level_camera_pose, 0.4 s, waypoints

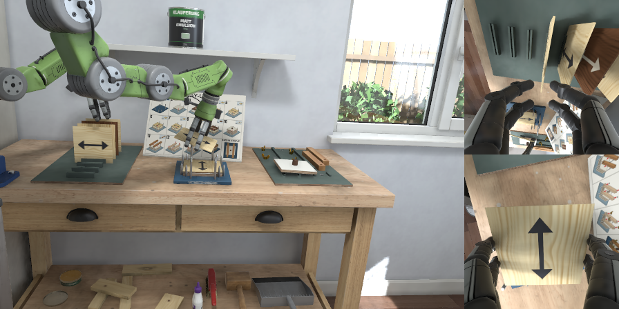R -111 313 1293, -28 96 9, 12 -6 99, 126, tips 18 -78 144, 18 76 145, -18 76 145, -18 -77 145. L -464 252 1330, 26 97 0, -20 6 98, 24, tips 18 20 147, 18 -20 147, -18 -20 146, -18 20 147. Base. Camera 1323, 2 27 96, 100 -6 0
R472578573472596509512494599126t500500500i500500500m500500500r500500500 L384563583526597500480506598024t500500500i500500500m500500500r500500500 B500500500

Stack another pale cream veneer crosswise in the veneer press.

R478594574502600500491500600123t500507503i500487505m500487504r500516505 L374568582526596503490500599024i500499499r500500499
